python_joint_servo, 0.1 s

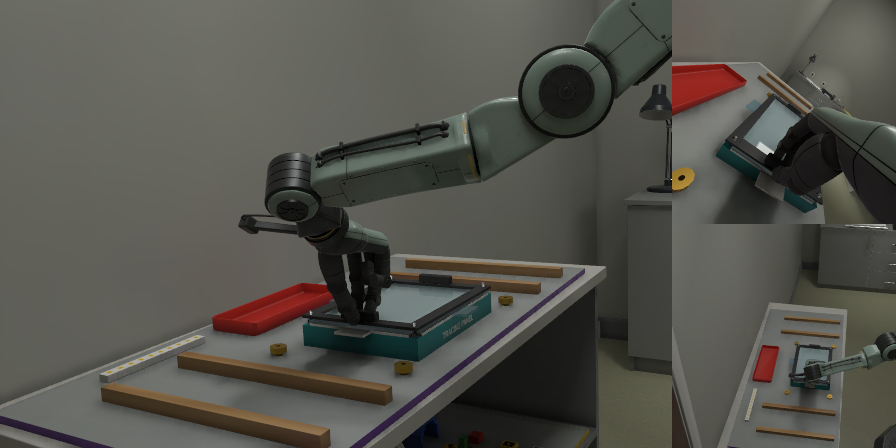R joints 2 43 37 -46 -97 110, 675 -192 77, -7 -18 -98, -35 -92 19, 9, tips 20 42 148, 31 70 150, 9 70 150, -14 52 68. Torso joints 709. Base. Camera 454 878 370, 22 -96 -15, -97 -22 -6
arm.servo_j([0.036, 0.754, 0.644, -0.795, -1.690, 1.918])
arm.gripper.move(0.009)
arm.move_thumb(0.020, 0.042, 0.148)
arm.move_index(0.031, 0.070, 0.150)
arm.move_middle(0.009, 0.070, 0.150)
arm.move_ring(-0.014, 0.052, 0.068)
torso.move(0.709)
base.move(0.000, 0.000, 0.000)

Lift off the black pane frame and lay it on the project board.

arm.servo_j([0.033, 0.750, 0.664, -0.808, -1.705, 1.910])
arm.gripper.move(0.000)
arm.move_thumb(0.022, 0.061, 0.142)
arm.move_index(0.029, 0.060, 0.146)
arm.move_middle(0.008, 0.059, 0.144)
arm.move_ring(-0.014, 0.052, 0.067)
